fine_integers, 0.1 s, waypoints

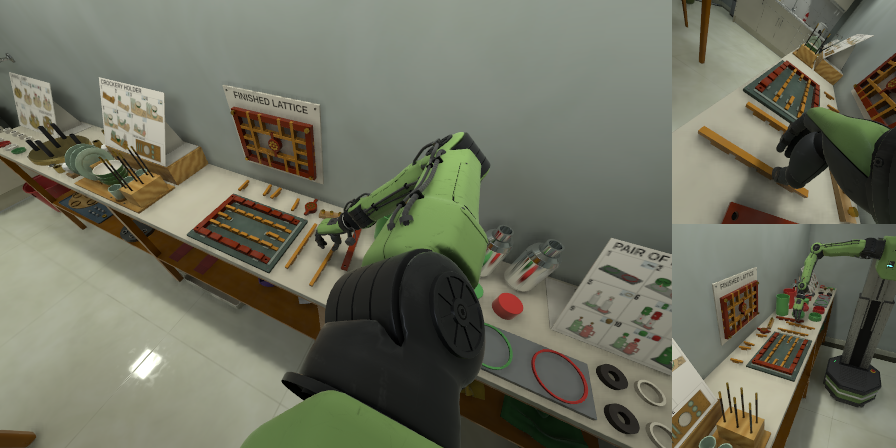R 324 -528 71, 0 0 -100, 100 -2 0, 22, tips 15 28 124, 23 65 125, 6 66 125, -10 40 66. Base. Head -65 48. Camera 83 -72 756, 28 -61 -74, -91 -42 0
32381,-52818,7078,22411,21992,49,2246,1497,2816,12411,2337,6549,12506,624,6576,12512,-954,3975,6578,0,0,0,-11342,8372

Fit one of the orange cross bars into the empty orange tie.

32283,-52794,4855,22607,21835,4,2120,1522,2881,12321,2335,6488,12504,673,6533,12509,-953,3923,6543,-78,0,-1,-11315,8380
